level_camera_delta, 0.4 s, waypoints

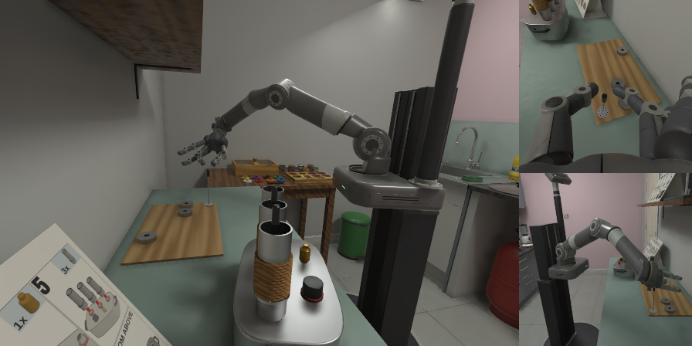R -215 212 1034, -11 54 -83, -99 0 13, 24, tips 0 -24 176, 30 124 157, 0 22 178, -30 122 159. Base. Camera 419, 1 24 97, 100 -4 0

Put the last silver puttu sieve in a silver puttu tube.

R499548500500500500502t500499500i500500500m500501500r500503497
